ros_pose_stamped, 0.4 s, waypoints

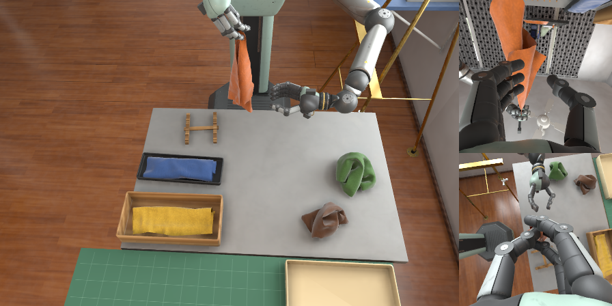R 570 -27 1215, 13 58 -81, 99 -12 7, 0, tips 0 1 143, 23 -7 143, 0 15 149, -23 -4 143. L 629 94 982, -8 -100 -6, 100 -8 0, 36, tips 0 28 145, 23 -26 146, 0 -26 147, -23 -26 146. Base. Camera 1421 11 1870, -54 -6 -84, -5 100 -4
right_pose: {position: {x: 0.5699, y: -0.0266, z: 1.2148}, orientation: {x: -0.705, y: -0.638, z: -0.253, w: 0.180}}
right_gripper: {position: 0.0000}
right_thumb: {thumb_x: 0.0000, thumb_y: 0.0012, thumb_z: 0.1430}
right_index: {index_x: 0.0230, index_y: -0.0073, index_z: 0.1428}
right_middle: {middle_x: 0.0000, middle_y: 0.0145, middle_z: 0.1490}
right_ring: {ring_x: -0.0230, ring_y: -0.0044, ring_z: 0.1432}
left_pose: {position: {x: 0.6288, y: 0.0940, z: 0.9824}, orientation: {x: 0.535, y: 0.495, z: -0.502, w: 0.466}}
left_gripper: {position: 0.0358}
left_thumb: {thumb_x: 0.0000, thumb_y: 0.0279, thumb_z: 0.1447}
left_index: {index_x: 0.0230, index_y: -0.0258, index_z: 0.1465}
left_middle: {middle_x: 0.0000, middle_y: -0.0256, middle_z: 0.1465}
left_ring: {ring_x: -0.0230, ring_y: -0.0259, ring_z: 0.1463}
base: {forward: 0.0000, left: 0.0000, turn_left: 0.000}

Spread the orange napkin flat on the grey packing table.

right_pose: {position: {x: 0.5728, y: -0.0264, z: 1.2156}, orientation: {x: -0.794, y: -0.522, z: -0.226, w: 0.213}}
right_thumb: {thumb_x: 0.0000, thumb_y: 0.0126, thumb_z: 0.1360}
right_index: {index_x: 0.0230, index_y: -0.0076, index_z: 0.1427}
right_middle: {middle_x: 0.0000, middle_y: -0.0030, middle_z: 0.1427}
right_ring: {ring_x: -0.0230, ring_y: -0.0046, ring_z: 0.1426}
left_pose: {position: {x: 0.6286, y: 0.0939, z: 0.9826}, orientation: {x: 0.535, y: 0.494, z: -0.502, w: 0.466}}
left_gripper: {position: 0.0360}
left_thumb: {thumb_x: 0.0000, thumb_y: 0.0282, thumb_z: 0.1449}
left_index: {index_x: 0.0230, index_y: -0.0250, index_z: 0.1462}
left_middle: {middle_x: 0.0000, middle_y: -0.0263, middle_z: 0.1464}
left_ring: {ring_x: -0.0230, ring_y: -0.0256, ring_z: 0.1463}
base: {forward: 0.0002, left: -0.0001, turn_left: 0.000}
